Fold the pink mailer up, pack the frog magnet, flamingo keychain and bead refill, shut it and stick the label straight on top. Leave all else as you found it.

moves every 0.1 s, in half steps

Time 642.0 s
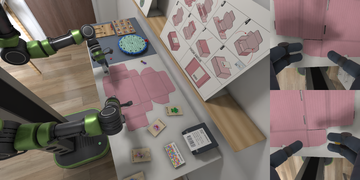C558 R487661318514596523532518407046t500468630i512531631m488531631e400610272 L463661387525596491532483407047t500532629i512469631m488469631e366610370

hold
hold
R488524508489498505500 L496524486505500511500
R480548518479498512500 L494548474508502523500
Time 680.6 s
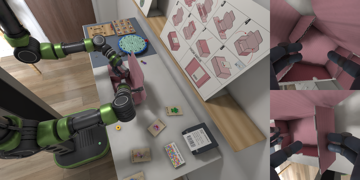C558 R499651337515588545530539413047t500468629i512531630m488532631e414613273 L490663378539586468566449445047t500532629i512469631m488469631e376613377

R535470406522504496500m500498500
R543480394518506496500
R545494388515506495500 Li500495503
R547516385513506494500m500501500
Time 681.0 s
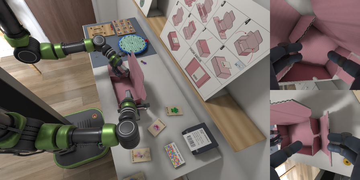C558 R507647319519582554528548417046t500468629i512531630m488530631e415613276 L490663378539586468566449445047t500532629i512469631m488469631e376613377

R547534385509506491500m500501500
R545556395506506490500
R540572411503508488500
R525586450503508488500 Lm500492501
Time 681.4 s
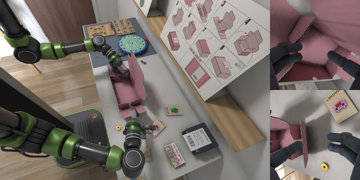C558 R514657302526578557528551418046t500468629i512531630m488531631e421613277 L490663378539586468566449445047t500532629i512468631m488469631e376613377

R509584496503508488500
R491550551502506490500
R477506588500506491500 Lm500492502
R473470597500506491500
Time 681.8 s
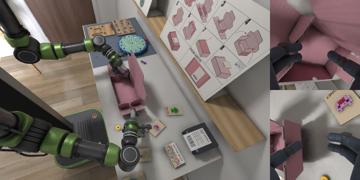C558 R513664310533575557528550418046t500468629i512531630m488531631e418613278 L490663377539586468567449445047t500532629i512468631m488468630e376613377

R473456592502506490500t500499501
R477458586504506489500
R477468588506508488500
R477484588507508486500 Lm500493503
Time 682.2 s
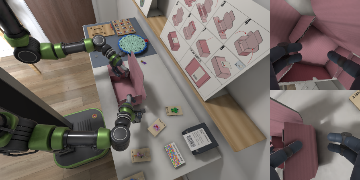C558 R509657325540572557527550418047t500467630i512531630m488531631e408612276 L490663378539586468566449445047t500532629i512468631m488468630e376613377

R479498587506508484500
R482512579501508484500
R486526569493508481500
R492538553483506479500
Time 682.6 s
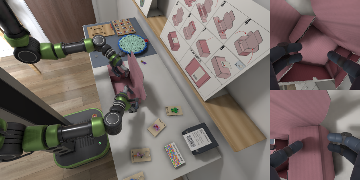C558 R506660339550568554528546416046t500468629i512531630m488531631e403611271 L490663378539586468566449445047t500532629i512468631m488469630e376613377

R498542538474506477500 Lm500492503
R503540525469504477500 Li500495502
R507538514465504477500
R512538506464502480500
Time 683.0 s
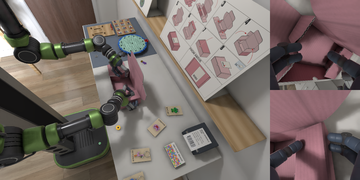C558 R507666342561569539531525408047t500467629i512531630m488532631e404611267 L490663378539586468566449445047t500532629i512468631m488469630e376613377

R515538499464500484500 Lm500492503
R518538491465500486500m500499500
R517538485468500489500 Li500496503
R514528487477500493500 Li500497503m500492503
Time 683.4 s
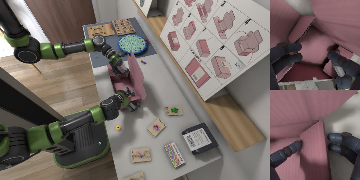C558 R510673340566570525532503405047t500467630i512531630m488532631e407612267 L490663378539586468566449445047t500532629i512468630m488469631e376613377

R507514492
hold
Rt500501500 Li500497503
hold
Ri500496500m500496500
R501504502493500503500t500501500i500495500m500495500 Li500497503
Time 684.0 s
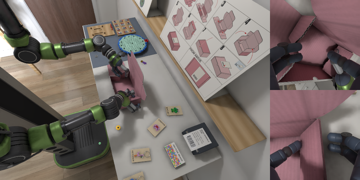C558 R510674340567571523532500405047t500467630i512530631m488531631e408612267 L490663378539586468566449445047t500532629i512468631m488469631e376613377

R502508499486500507500t500501500i500495500m500495500 Lm500491503
R503510501479500508500t500501500i500495500m500495500
R500512500479502508500t500499500i500495500m500495500
R500510500483502506500t500499500i500495500m500495500
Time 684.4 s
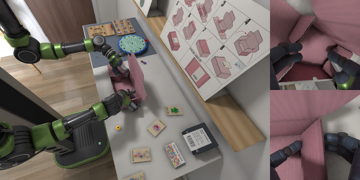C558 R510675340564575516532492406041t500467630i512524630m488525631e411612268 L490663378539586468566449445046t500532629i512469631m488469631e376613377

R500506500488502503500i500495500m500495500
R502504499t500501500i500495500m500495500
Rt500501500i500495500m500495500 Lm500491502
R501502497501500502500i500495500m500495500
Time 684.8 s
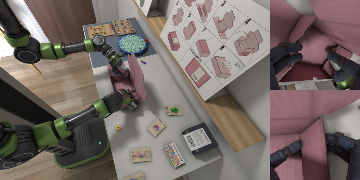C558 R510676339563577511532488406035t500466630i512519630m488519631e412612268 L490663378539586468566449445046t500532629i512469631m488469631e376613377

R501502497504500503500i500495500m500495500
R500502496509500505500i500501500m500495500
R502502495516500506500m500495500
R504502494524500509500i500499500m500499500 Li500496503
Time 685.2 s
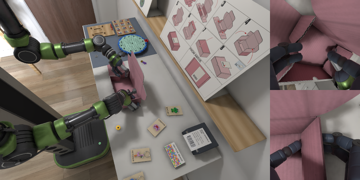C558 R510676339561578515532493405033t500466630i512517631m488514631e411612268 L490663378539586468566449445046t500532629i512469631m488469631e376613377

R504502494529500510500t500510496i500493497m500496497
R504502494531500510500t500518492i500487494m500491494
R504502494528500509500t500523489i500485492m500487492 Lm500490502
R504502494523500507500t500516491
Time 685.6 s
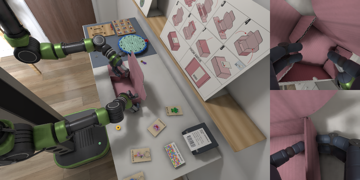C558 R511677338557577529532512406017t500475626i512509627m488510628e410612270 L490663378539586468566449445046t500532629i512469631m488469631e376613377

R503500496519500507500t500516493i500489496m500486494 Li500495503
R501498497513500505500m500486494
R501498497
Rt500516492i500491496m500486494
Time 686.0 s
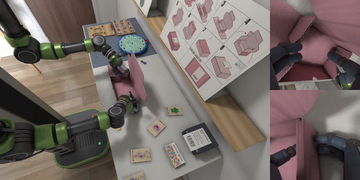C558 R511677337554576535532520407014t500476627i512505627m488508628e410612271 L490663378539586468566449445047t500532629i512469631m488468631e376613377

Rt500517490i500491495m500485493
hold
hold
hold
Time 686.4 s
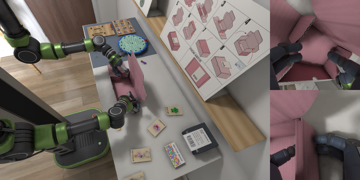C558 R511677337554576535532520407013t500476627i512505627m488508628e410612271 L490663378539586468566449445047t500532629i512469631m488468631e376613377

hold
R501500502496500497500
R501498502491500495500
R501498502483500492500 L500510500
R501498502478502491500 L500506500
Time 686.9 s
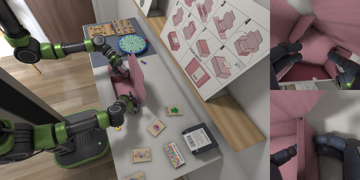C558 R511677337556577531532513406011t500477627i512505627m488507628e410612270 L490663378539586468566449445047t500532629i512469631m488468631e376613377

R501498502473502490500t500517491i500490495 L501488497m500491501
R501498502473500490500 L500468500499504498500
R500498500481500493500 L489456519504514498500i500497501m500494501
R497498499489500496500t500515492i500488494m500487493 L477454546510524498500i500500499m500503500
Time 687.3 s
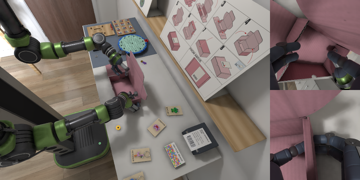C558 R512677337561577518532497405006t500481626i512504627m488504628e411612269 L490659378539586467565449443053t500532629i512465633m488461632e376613376

L462474578515532499500i500503498m500507499
L452498600518536500500i500504498m500507499
Rt500515492i500488493m500487493 L446522612519538502500m500505499
L446534612519540502500i500502499
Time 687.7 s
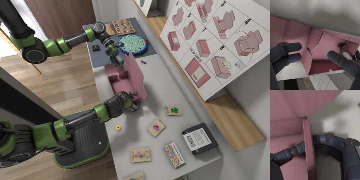C558 R511677337561577517532495405005t500481626i512503627m488503629e411612269 L483657394533589468551455427048t500532629i512468631m488467631e383613378

L448546606519540502500
L452554596519538502500
L464558568514528502500
L477556540510520502500
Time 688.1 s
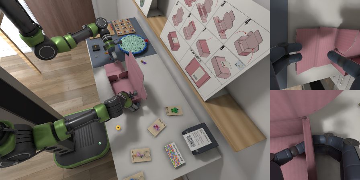C558 R511677337561577517532495405004t500481627i512502628m488502629e410612269 L475666411526592471534463413047t500532629i512468631m488468631e391613384

L488538517
L496518506504504500500
hold
hold
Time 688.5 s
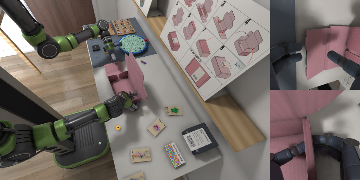C558 R511677337561577517532495405004t500481627i512502628m488502629e410612269 L473671413524593472530465411047t500532629i512468631m488468631e392613385

hold
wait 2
R496498497t500514493i500488492
hold
hold
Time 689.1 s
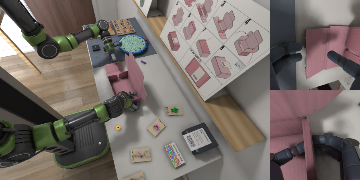C558 R511677337561577517532495405004t500481627i512502628m488502629e410612268 L473671413524593472530466411047t500532629i512468631m488468631e392613385

hold
L480516490500492500500
L463530482500486500500
L465534477
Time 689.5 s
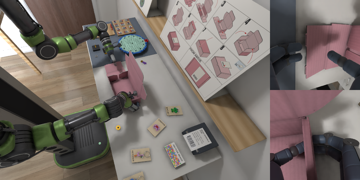C558 R511677337561577517532495405004t500481627i512502628m488502629e410612268 L471673412525593473534466412047t500532629i512468631m488468631e390613383

L483524479500492500500
L504512471
L515504462
L519492451501500497500
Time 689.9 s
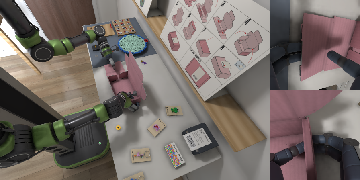C558 R511677337561577517532495405004t500481627i512502628m488502629e410612268 L470676407526593474537466414047t500532629i512468631m488468631e387613380

L518478449503498492500
L516452455503498492500
Rt500511495i500490492m500491494 L514430460503498492500
Rt500509497i500491494m500493495 L516416455502498495500
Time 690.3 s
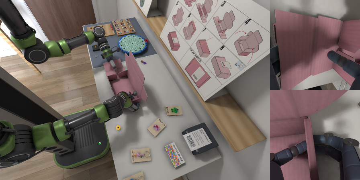C558 R511677337561577517532495405003t500481627i512502628m488501629e410612268 L473670399529593476536466413047t500532629i512468631m488468631e382613376

Rt500509496i500490493m500492495 L522416443502498495500
Rt500511494i500489491m500491493 L528424429502498495500
Rt500513493i500487489m500489492 L535436415501498493500
Rt500514493i500486488m500488491 L537456405503498492500i500503499
